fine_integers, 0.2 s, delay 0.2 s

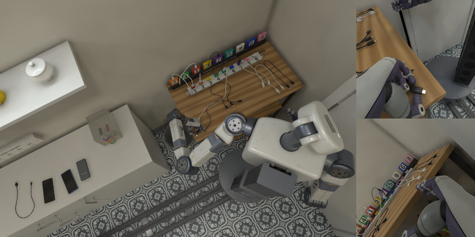R 346 -30 842, -3 100 2, 100 3 1, 96, tips 15 -12 123, 21 106 124, 4 106 125, -13 107 122, -28 104 102. L 41 433 825, -33 -29 -90, -66 75 0, 11, tips 16 -29 107, 17 -65 109, 6 -43 74, -10 -40 66, -21 -39 59. Base. Camera -270 211 2256, 23 25 -94, 42 -90 -13
34607,-3006,84164,-11610,-12197,-12041,9600,1495,-1205,12306,2111,10567,12423,395,10634,12532,-1254,10671,12162,-2810,10439,10221,4119,43252,82520,9554,-25355,2209,1053,1591,-2886,10702,1740,-6540,10912,633,-4338,7357,-964,-3997,6574,-2113,-3930,5932,0,0,0

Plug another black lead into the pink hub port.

34609,-3024,84145,-11611,-12197,-12038,9600,1492,-1200,12307,2112,10562,12425,393,10631,12533,-1256,10666,12164,-2811,10436,10223,4415,43514,81270,9227,-25480,2101,1013,1718,-2884,10678,1738,-6455,10812,633,-4338,7457,-969,-4000,6551,-2060,-3934,5863,0,-4,1
